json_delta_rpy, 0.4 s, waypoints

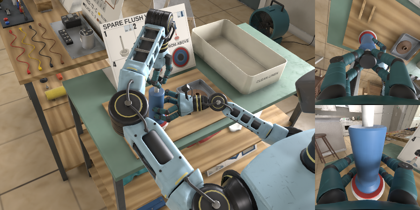R 559 124 915, 43 88 -18, 90 -44 0, 47, tips 19 -31 130, 19 32 131, -19 32 131, -19 -32 130. L 561 126 1038, -1 0 -100, 50 -86 0, 15, tips 19 15 129, 19 -15 129, -19 -14 129, -19 14 129. Base. Camera -114 444 1676, 63 -30 -71, -41 -91 3

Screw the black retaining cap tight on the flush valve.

{"right": {"position": {"x": 0.0, "y": -0.6, "z": -12.0}, "rotation": {"roll": -0.6, "pitch": 0.6, "yaw": 0.1}, "grip": 0.29, "thumb": {"thumb_x": -0.5, "thumb_y": 24.5, "thumb_z": -7.8}, "index": {"index_x": 0.0, "index_y": -39.7, "index_z": -16.1}, "middle": {"middle_x": 0.0, "middle_y": -39.9, "middle_z": -17.0}, "ring": {"ring_x": 0.0, "ring_y": 39.8, "ring_z": -16.9}}, "left": {"position": {"x": 3.5, "y": 1.1, "z": -0.8}, "rotation": {"roll": -0.1, "pitch": -0.2, "yaw": -57.0}, "grip": 0.00, "thumb": {"thumb_x": -0.7, "thumb_y": -10.5, "thumb_z": -4.1}, "index": {"index_x": 0.0, "index_y": 20.4, "index_z": -9.5}, "middle": {"middle_x": 0.0, "middle_y": 17.9, "middle_z": -8.5}, "ring": {"ring_x": 0.0, "ring_y": -18.4, "ring_z": -8.3}}, "base": {"forward": 0.0, "left": -0.1, "turn_left": 0.0}}
